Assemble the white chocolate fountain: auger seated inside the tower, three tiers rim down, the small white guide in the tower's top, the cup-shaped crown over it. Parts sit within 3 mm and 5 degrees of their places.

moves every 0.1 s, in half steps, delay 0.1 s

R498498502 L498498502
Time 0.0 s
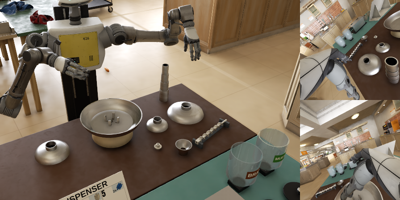C533 R430668565591541507520469407104t509490633i525612635m507613635r489613631e326725573 L560683651500600500466500594104t509510633i525388635m507387635r489387631e539692738

B500503500
B499509500
B498519500
B497528500
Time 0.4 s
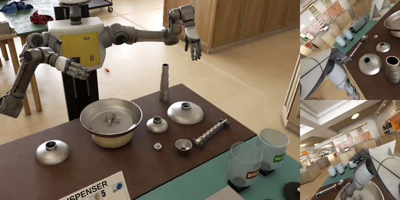C533 R432668566591540507520469407104t509490633i525612635m507613635r489613631e328725573 L562683652500600500466500594104t509510633i525388635m507387635r489387631e541692738

B496537500
B495544500
R500498502 B494551500
L498498502 B494557500
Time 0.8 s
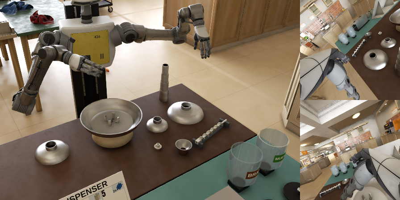C533 R448668574591541507520469407104t509490633i525612635m507613635r489613631e342725580 L578683660500600500466500594104t509510633i525388635m507387635r489387631e554692745

B493562500
B493565500
B493566500
B493567500
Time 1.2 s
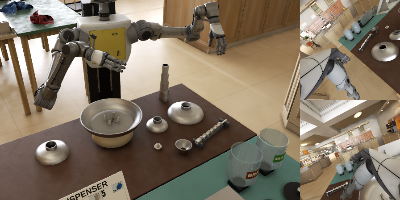C533 R473668587591541507520469407104t509490633i525612635m507613635r489613631e366725592 L603683672500600500466500594104t509510633i525388635m507387635r489387631e579692757

B493566500
B493564500
B493560500
B494555500
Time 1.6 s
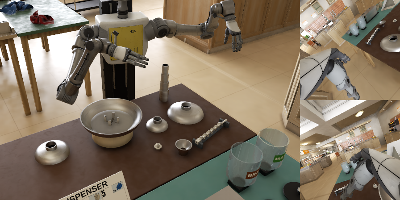C533 R499668599591541506520469407104t509490633i525612635m507613635r489613631e392725605 L629684685500600500466500594104t509510633i525388635m507387635r489387631e605692770

B494549500
B495541500
B496533500
B497525500
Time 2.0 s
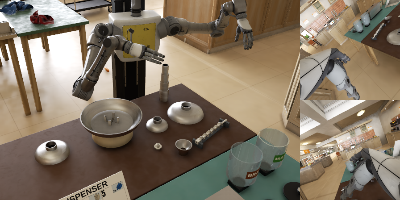C533 R517668608591541506520469407104t509490633i525612635m507613635r489613631e411725615 L647684694500600500466500594104t509510633i525388635m507387635r489387631e624692780

B498516500
hold
hold
hold
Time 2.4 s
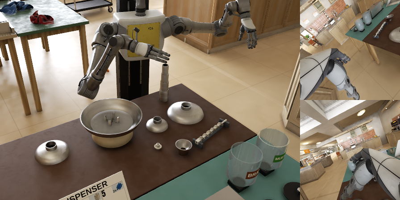C533 R522668611591541506520469407104t509490633i525612635m507613635r489613631e418725618 L652684696500600500466500594104t509510633i525388635m507387635r489387631e631692783

hold
hold
hold
hold
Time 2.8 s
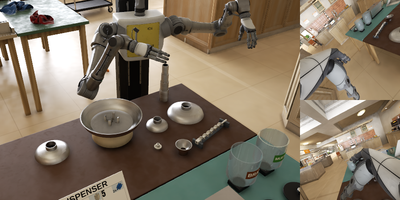C533 R522668611591541507520469407104t509490633i525612635m507613635r489613631e418725618 L652684696500600500466500594104t509510633i525388635m507387635r489387631e631692783

hold
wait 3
Rr500499500
Rr499479500
Ri501500500r499445485
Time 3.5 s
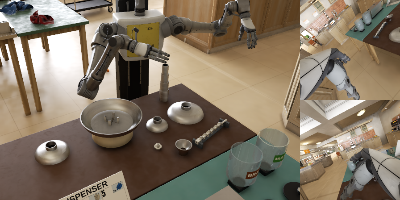C533 R521668611591541507520469407104t509490633i525612635m507613635r489613631e418725618 L652683696500600500466500594104t509510633i525388635m507387635r489387631e631692783

Rr500437458
Rr501457444
Rr502485458
hold
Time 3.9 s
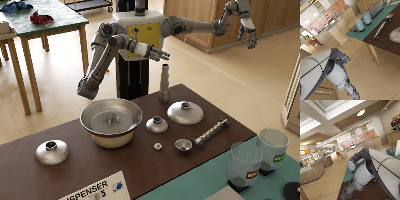C533 R521668611591541507520469407104t509490633i526612635m507613635r488545591e418725618 L652683696500600500466500594104t509510633i525388635m507387635r489387631e631692783

Rr501500494
R498500500t501504501i500498501m500498500
R502504498t501507501i500494501m500495500
R509510491498500500500t501509500i500491500m500492500
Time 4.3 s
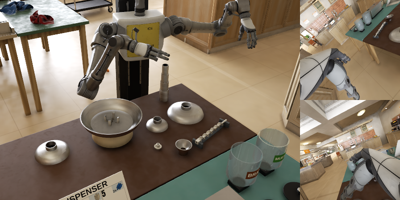C533 R521668611591541506520469407104t509491633i526612635m507612635r490543571e418725618 L652683696500600500466500594104t509510633i525388635m507387635r489387631e631692783

R523522478496500504500t502510500i500492499m500490500
R534532468493500509500t502510500m500489500
R547538457487498515500t502510500i500495499m500489500
R556542446482498523500t502510500i500493500m500489500e525484484
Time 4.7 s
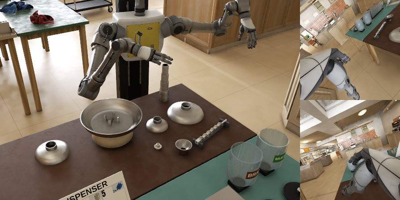C533 R527673606590544505522467408081t511503634i526600635m506601635r490543571e419726619 L652683696500600500466500594104t509510633i525388635m507387635r489387631e631692783

R562544440480498527500t502511500i500490500m500489500
R566546437478498530500t501504500i500490500m500495500
R566548439478498530500t500503500i500495500m500495500
R564550441478498530500t500502500i500495500m500496500e545468479
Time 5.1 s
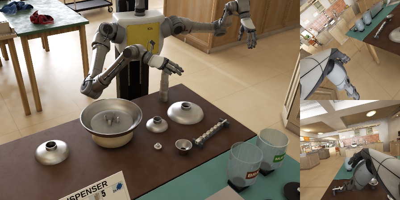C533 R540684593579561500531459414057t513515634i526590635m506588635r490543571e425720614 L652683696500600500466500594104t509510633i525388635m507387635r489387631e631692783

R564552443476498530500t500503500i500498500m500498500
R566554443476498528500t501514498i499492499m500494498r500501498
R564558445476500528500t500501500i500498500m500499500r499500500
R563564450476500528500r500500501e559476490
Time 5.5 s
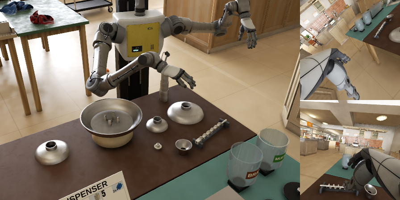C533 R555696580564576490543454422048t514520634i525584635m506584635r490543571e435713610 L652683696500600500466500594104t509510633i525388635m507387635r489387631e631692783

R561566454476498528500e562482496
R559570454478498530500e564484500
R557574458478498528500
R556576462478498526500e562474500
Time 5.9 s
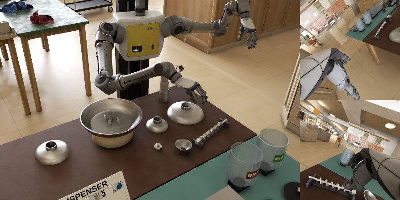C533 R568712568546586477555452431049t513518634i526584635m506584635r490543572e448708608 L652683696500600500466500594104t509510633i525388635m507387635r489387631e631692783

R546572467483498519500e552472500
R534564472491498511500
R523550480
R513534489
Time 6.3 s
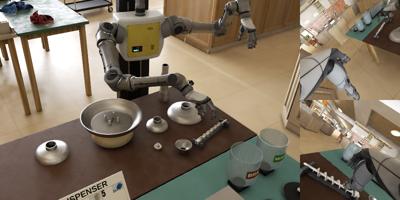C533 R578729560533589468563454438050t513518634i526584635m506584635r490543572e459703609 L652683696500600500466500594104t509510633i525388635m507387635r489387631e631692783

R504518494
R500508498
hold
hold
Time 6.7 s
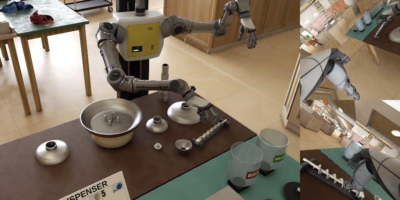C533 R580734558533589468563454438050t513518634i526584635m506584635r490543572e462705610 L652683696500600500466500594104t509510633i525388635m507387635r489387631e631692783

hold
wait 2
R496494504
hold
hold
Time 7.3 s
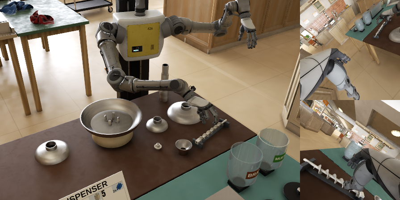C533 R580734558534588467563453438050t513518634i526584635m506584635r490543572e462705610 L652683696500600500466500594104t509510633i525388635m507387635r489387631e631692783

hold
R500512498t501503500i500497500m500496500
R504524496t501505500i500495500m500495500
R506532494m500495500
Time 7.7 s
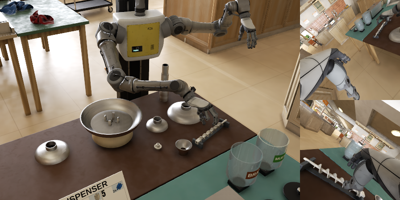C533 R581736558533589468563453438047t513519634i526582635m506582635r490543572e462705610 L652683696500600500466500594104t509510633i525388635m507387635r489387631e631692783

R504536494498502500500t501504500i500495500m500495500
R504534494t501504500i500496500m500495500
R504532496i500496500m500495500
R504526496500500498500t501503500i500496500m500495500
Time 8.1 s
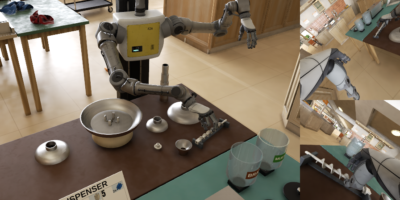C533 R582744556533588467563453438035t514525634i525576635m506575635r490543572e464707612 L652683696500600500466500594104t509510633i525388635m507387635r489387631e631692783

R502518498t501503500i500496500m500495500
R498508500t501504500i500496500m500495500
Ri500496500m500495500
R498498500t501504500i500496500m500495500
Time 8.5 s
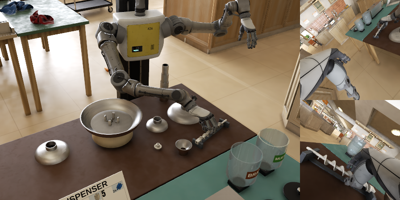C533 R583747556534588467562453438025t515528634i525571635m506569635r490543572e466709613 L652683696500600500466500594104t509510633i525388635m507387635r489387631e631692783

Rt501504500i500496500m500495500
Ri500495500m500495500
Rt501504500i500495500m500495500
Ri500495500m500495500
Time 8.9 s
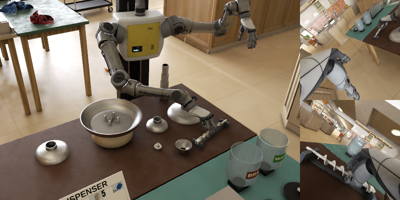C533 R583747555534588467562453438015t516533634i526566635m506562636r490543572e466709613 L652683696500600500466500594104t509510633i525388635m507387635r489387631e631692783

Rt501504500i500495500m500495500
Rt501504500i500495500m500495500
Rt501504500i500495500
Rt500499500i500494500m500499499
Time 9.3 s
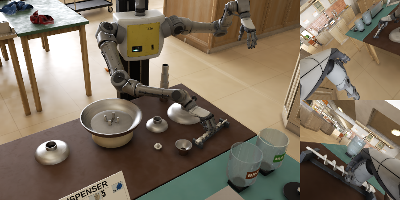C533 R583747555534588467562453438007t516536634i526560636m506557636r490543572e466709613 L652683696500600500466500594104t509510633i525388635m507387635r489387631e631692783

Rt500503499i500499499m500497498
Rt501508497i499498498m500495497r500500498
Rt501512496m500494497r500500497
Rt501509498m500495498r500500497
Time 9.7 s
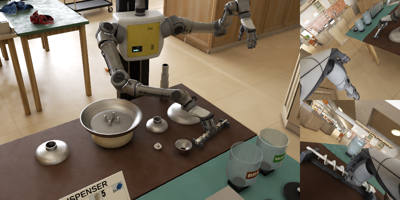C533 R583747555534588467562453438005t516536634i526558635m507557635r490543571e466709613 L652683696500600500466500594104t509510633i525388635m507387635r489387631e631692783

R498496502t501508498r500500497
R498490502t500508498i499497499r500500497
R498482502t501508498r500500497
R496468502t501508498r500500497e502490496
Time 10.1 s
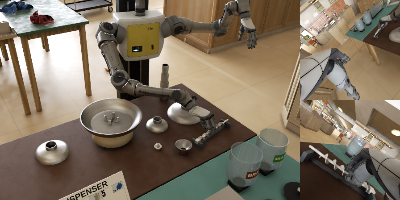C533 R583746555534588467562453438004t516537634i526559635m507557636r490543567e466709613 L652683696500600500466500594104t509510633i525388635m507387635r489387631e631692783

R496454502t501508498r500500497e502486494
R498446502t501508498r500501497
R498448500t501508498r500501497e501464486
R498462500t501509498i499496499e501464486
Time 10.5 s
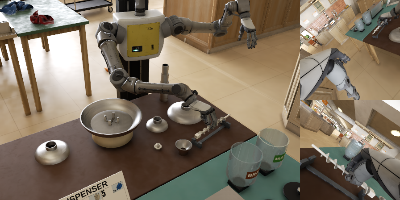C533 R583737556534588467562453438004t516537634i525559635m507556636r490544563e465706611 L652683696500600500466500594104t509510633i525388635m507387635r489387631e631692783

R498480502t501509497m499495497r499501498e503474492
R496490500t501509497r499502499
R496494500t501509497
Rt500509497
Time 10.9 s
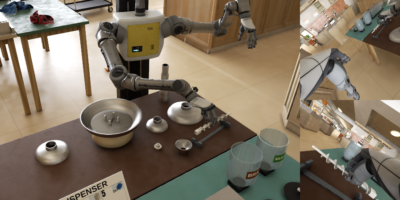C533 R583733555534588467562453438004t516537634i525559635m506556635r489546560e465700609 L652683696500600500466500594104t509510633i525388635m507387635r489387631e631692783

Rt500510497
Rt500510497m500495498
R492496503t500510497
R482492501t500510497
R468484502502500498500t500510497m499494497
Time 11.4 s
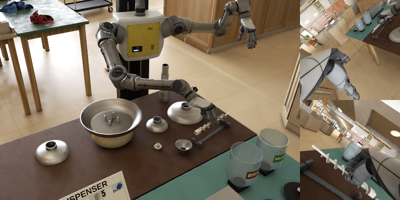C533 R582733555534588467562453438004t516538634i525559635m507556635r489546560e464700609 L652683696500600500466500594104t509510633i525388635m507387635r489387631e631692783

R454478503504500496500t500510497
R436466502505500490500t500510497
R422456503511502483500t500510497
R412444506516502477500t500510497e407512492
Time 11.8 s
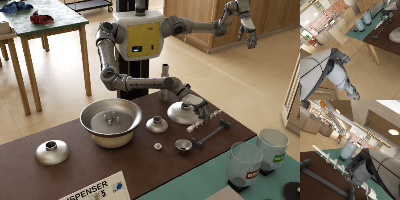C533 R571727556539587469559451436004t516537634i525559635m506556635r489546560e453701606 L652683696500600500466500594104t509510633i525388635m507387635r489387631e631692783

R408438506520502473500t500510497e404514499
R406436506522502470500t500510497
R406434506524502468500t500510497
R406434508524502468500t500510497
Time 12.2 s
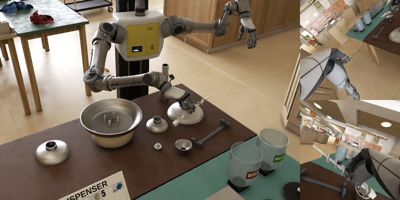C533 R552714558555581481548450428004t516537634i525559635m506556635r489546560e432703606 L652683696500600500466500594104t509510633i525388635m507387635r489387631e631692783

R404434507522502468500t500510497
R404436505522502466500t499510497
R402440505522502466500t499510497e416510530
R400444503522502468500t499510497m500495498
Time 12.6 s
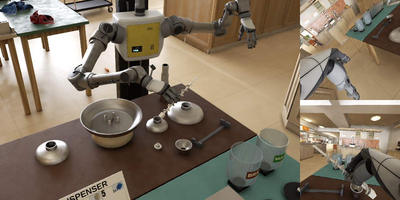C533 R533700559573568492534453419004t516537634i525559635m506556635r489546560e411703609 L652683696500600500466500594104t509510633i525388635m507387635r489387631e631692783

R398448503522502468500t499510497
R398450501522502466500t499510497
R396456499522502466500t499510497
R391464495522502466500t499510497e433520551
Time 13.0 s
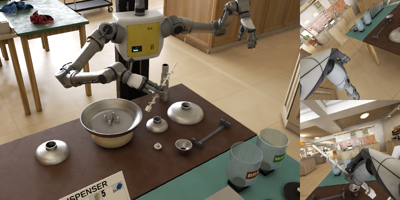C533 R512688560587550500523460411004t516538634i525559635m506556636r489546560e392704618 L652683696500600500466500594104t509510633i525388635m507387635r489387631e631692783

R387470494522504466500t499510497e442536558
R387480492522504466500t499510497
R387490492522502466500t499510497
R387504488522502466500t499510497
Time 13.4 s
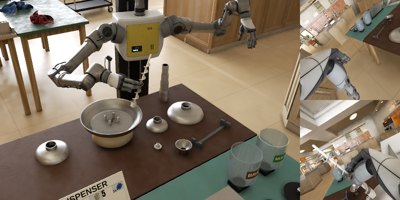C533 R488682559596528504512471405004t516538634i525559635m506556636r489546560e378710630 L652683696500600500466500594104t509510633i525388635m507387635r489387631e631692783

R389514486522502466500t499510497
R397528485520502469500t499510497
R407542486518502473500t499510497
R427550487513502479500t498510497
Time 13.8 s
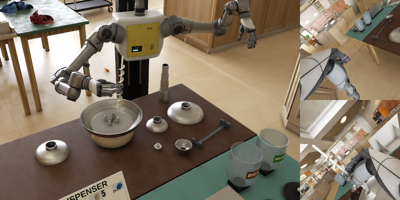C533 R466685556600505505506484401004t516538634i525559635m506556636r489546560e376726643 L652683696500600500466500594104t509510633i525388635m507387635r489387631e631692783

R447550490507502487500t498510497
R470542494504500494500t498510497
R486530499502500496500t498510497
R494516500t498510497
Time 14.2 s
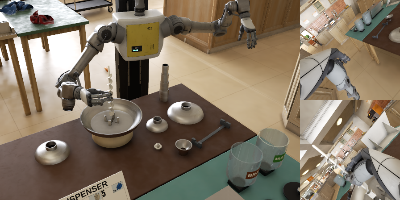C533 R456695554600497504504489401004t516538634i525559635m506556636r489546560e379736650 L652683696500600500466500594104t509510633i525388635m507387635r489387631e631692783

R496506500t498510497
R498502500t498510497
Rt498510497
Rt498510497
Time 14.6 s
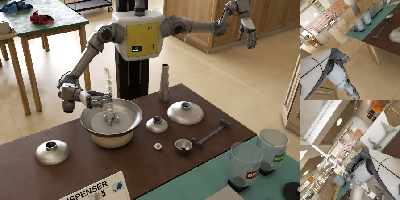C533 R456697553600496504504489401004t516538634i525559635m506556636r489546560e381738651 L652683696500600500466500594104t509510633i525388635m507387635r489387631e631692783

Rt498510497
Rt498510497
R500502502498498502500t498510497
R502508502498498504500t498510497
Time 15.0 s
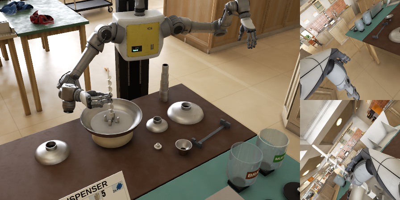C533 R456697553600497504504489401004t516538634i525559635m506556636r489546560e381738651 L652683696500600500466500594104t509510633i525388635m507387635r489387631e631692783

R502510502t498510497
R498510502t498510497
R498510502t497510497
R498510502t497510497
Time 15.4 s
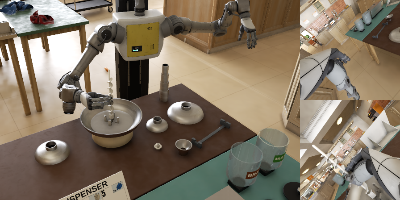C533 R456699554600498505505489401004t516538634i525559635m506556636r489546560e381738651 L652683696500600500466500594104t509510633i525388635m507387635r489387631e631692783

R498510502t497510497
R498508502t497510497
R498508500t497510497
R498510500t497510497
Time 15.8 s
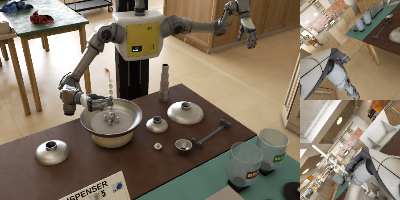C533 R456701554600498505505489401004t516538634i525559635m506556636r489546560e382740652 L652683696500600500466500594104t509510633i525388635m507387635r489387631e631692783

R498512502t497510497
R498512502t497510497
R500508502t497510497
R500506502t497510497
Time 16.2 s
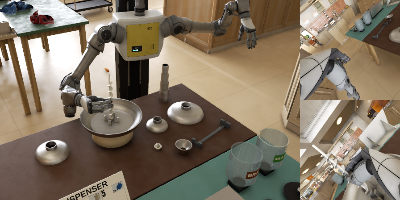C533 R456704553600498505505489401004t516538634i525559635m506556636r489546560e383741653 L652683696500600500466500594104t509510633i525388635m507387635r489387631e631692783

Rt497510497
Rt497510497m500494497
Rt497510497
Rt497510497
Rt497510497
Rt497510497
R498500502t496510497
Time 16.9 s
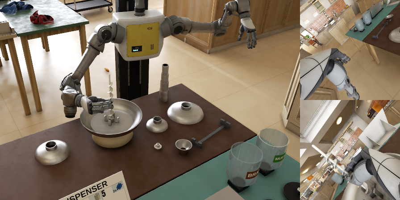C533 R456705554600498505505489401004t516538634i525559635m507556636r489546560e384742653 L652683696500600500466500594104t509510633i525388635m507387635r489387631e631692783

Rt496510497
Rt497506498i500497499m499496498
Rt497507498
Rt497508498
Rt497509497m500495497
Ri500503500
hold
Rt501507498i500506501m499494497
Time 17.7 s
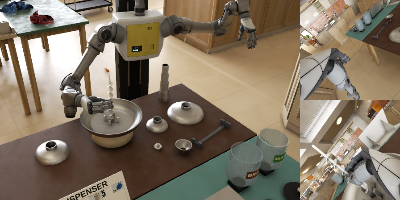C533 R456705554600498505505489401004t517538634i526560635m507557636r489546560e384742653 L652683696500600500466500594104t509510633i525388635m507387635r489387631e631692783

Ri500506502
Ri500506502
Ri500506502
Ri499506501
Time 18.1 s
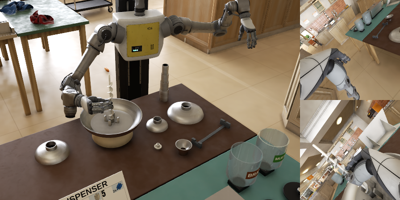C533 R456705554600498505505489401007t517538634i526567637m507557636r489546560e384742653 L652683696500600500466500594104t509510633i525388635m507387635r489387631e631692783

Ri499506501
Ri499506501
hold
hold
